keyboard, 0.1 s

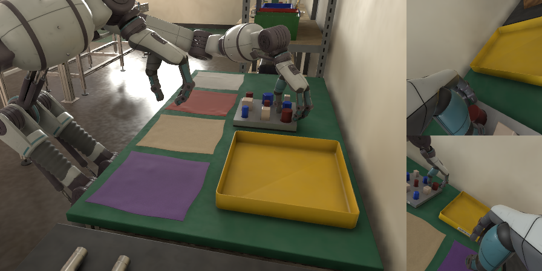R -87 292 775, 0 100 1, 97 0 -23, 33, tips 21 32 153, 30 84 154, 6 85 155. L 290 442 1003, -4 100 2, -67 -4 74, 51, tips 21 -22 153, 30 -93 155, 5 -94 155. Base. Camera 1303, 0 47 88, 100 0 0

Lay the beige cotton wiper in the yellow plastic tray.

R> f2 w2 z3 thumb 0 -3 0 index 0 2 0 middle 0 3 0 L> r5 x2 index 0 2 0 middle 0 2 0
